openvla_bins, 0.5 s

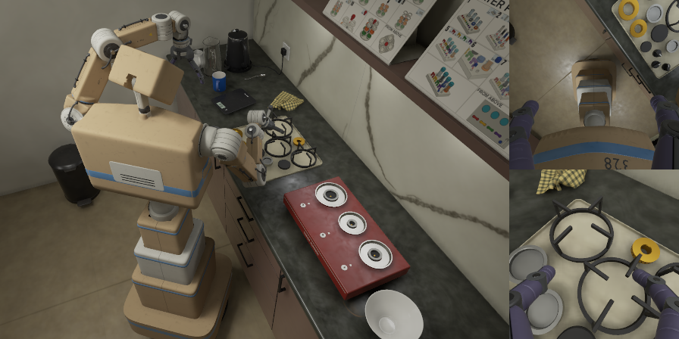R 89 -203 1906, 34 10 94, 85 39 -35, 90, tips 0 -54 146, 0 53 146. L -285 -375 1579, -3 70 72, 97 19 -14, 126, tips 0 75 146, 0 -74 147. Base. Camera 1333, 3 -70 -72

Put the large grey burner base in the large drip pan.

69 91 181 133 105 102 184 128 128 128 128 128 128 128 128 128 128 128 128 255 128 128 128 128 128 128 128 128 128
